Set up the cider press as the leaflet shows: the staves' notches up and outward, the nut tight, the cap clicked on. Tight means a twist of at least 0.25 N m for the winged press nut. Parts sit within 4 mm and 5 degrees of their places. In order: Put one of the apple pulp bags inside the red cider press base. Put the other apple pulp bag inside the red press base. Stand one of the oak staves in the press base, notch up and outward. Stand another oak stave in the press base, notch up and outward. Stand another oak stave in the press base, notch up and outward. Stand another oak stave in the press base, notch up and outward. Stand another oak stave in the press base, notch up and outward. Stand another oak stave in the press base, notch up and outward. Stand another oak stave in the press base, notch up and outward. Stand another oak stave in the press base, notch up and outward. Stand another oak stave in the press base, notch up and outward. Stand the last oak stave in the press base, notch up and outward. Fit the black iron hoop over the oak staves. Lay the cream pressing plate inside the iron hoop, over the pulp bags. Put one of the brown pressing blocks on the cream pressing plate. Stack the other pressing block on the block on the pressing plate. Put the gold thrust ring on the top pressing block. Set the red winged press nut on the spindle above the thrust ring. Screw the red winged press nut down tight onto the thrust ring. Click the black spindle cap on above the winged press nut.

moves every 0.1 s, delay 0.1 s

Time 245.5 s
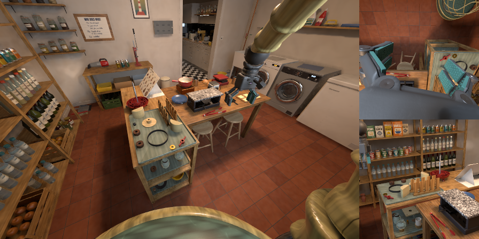C540 R577583382500600500401500486112e558455287 E492540

hold
hold
hold
hold
B500500501
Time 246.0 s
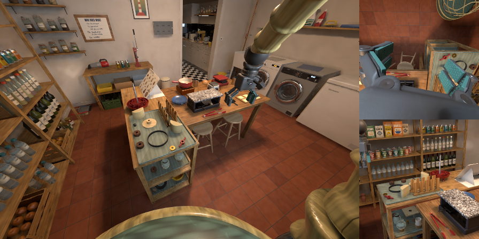C540 R577583382500600500401500486112e558455287 E492540

B500500506
B500500513
B500500522
R498499500 B500500530
B500500538
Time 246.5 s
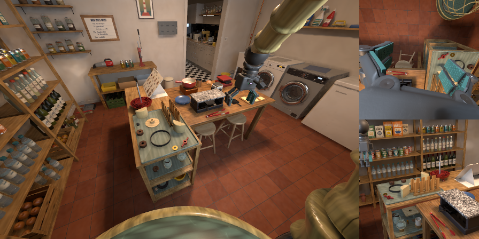C540 R577583382500600500401500486112e557455288 E492540

R498500500 B500500545
B500500552
B500500559
R499499501 B500500565
B500500569
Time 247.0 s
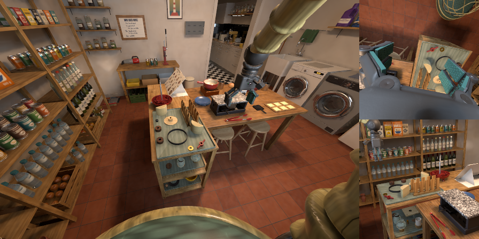C540 R576583382500600500401500486112e556455288 E492540

R499500500 B500500574
B500500577
B500500579
R499499500 B500500581
B500500582
